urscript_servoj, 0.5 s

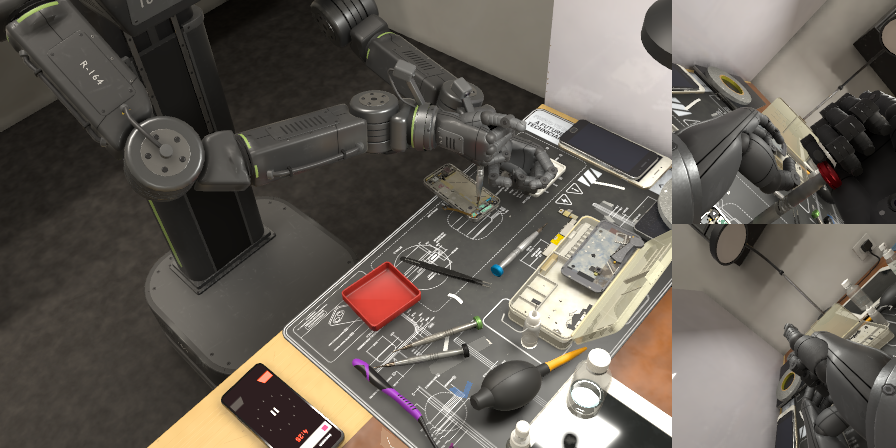R joints 49 3 -86 75 130 45 15, 566 192 165, 40 92 3, 92 -40 -3, 0, tips 45 84 65, 19 39 47, 4 37 44, -10 35 39, -24 37 53. L joints 6 13 -11 83 122 -9 -18, 601 147 86, 58 -82 0, -82 -58 0, 12, tips 14 -22 91, 14 -57 91, 5 -36 62, -8 -34 55, -18 -33 50. Torso joints 706. Base. Camera 937 -415 763, -53 39 -75, 69 72 -11
servoj([0.8548, 0.0518, -1.4989, 1.3107, 2.2752, 0.7885, 0.2597]) # right
rq_move(255) # right
set_thumb([0.045, 0.084, 0.065]) # right
set_index([0.019, 0.039, 0.047]) # right
set_middle([0.004, 0.037, 0.044]) # right
set_ring([-0.010, 0.035, 0.039]) # right
set_little([-0.024, 0.037, 0.053]) # right
servoj([0.1120, 0.2258, -0.1942, 1.4498, 2.1241, -0.1583, -0.3143]) # left
rq_move(217) # left
set_thumb([0.014, -0.022, 0.091]) # left
set_index([0.014, -0.057, 0.091]) # left
set_middle([0.005, -0.036, 0.062]) # left
set_ring([-0.008, -0.034, 0.055]) # left
set_little([-0.018, -0.033, 0.050]) # left
set_torso([0.706])
set_base([0.000, 0.000, 0.0000])

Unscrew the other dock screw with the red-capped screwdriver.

servoj([0.8536, 0.0500, -1.4990, 1.3053, 2.2704, 0.7868, 0.2646]) # right
set_thumb([0.045, 0.084, 0.066]) # right
set_index([0.020, 0.041, 0.046]) # right
set_middle([0.004, 0.039, 0.043]) # right
set_ring([-0.010, 0.037, 0.038]) # right
set_little([-0.024, 0.038, 0.052]) # right
servoj([0.0865, 0.2362, -0.2009, 1.4851, 2.1211, -0.1434, -0.3046]) # left
rq_move(218) # left
set_index([0.014, -0.058, 0.092]) # left
set_ring([-0.008, -0.034, 0.056]) # left
set_little([-0.017, -0.033, 0.050]) # left
set_base([0.000, 0.000, 0.0001])
